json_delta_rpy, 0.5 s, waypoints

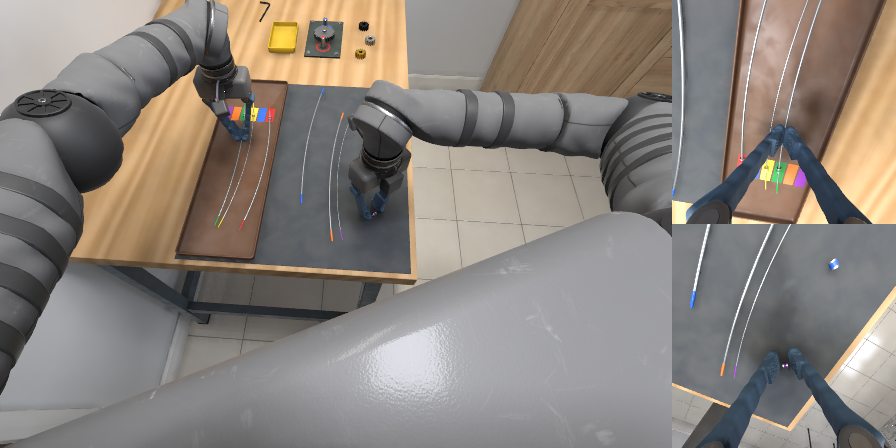R 378 -215 14, 0 0 -100, 22 -97 0, 15. L 667 -14 16, -1 0 -100, 36 93 0, 0. Camera 79 -23 605, 43 -17 -89, -36 -93 0

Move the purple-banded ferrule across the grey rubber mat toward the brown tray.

{"right": {"position": {"x": 0.0, "y": 0.0, "z": -2.9}, "grip": 0.04}, "left": {"position": {"x": -0.2, "y": -0.5, "z": -0.9}, "rotation": {"roll": 0.0, "pitch": -0.1, "yaw": 0.0}, "grip": 0.06}}
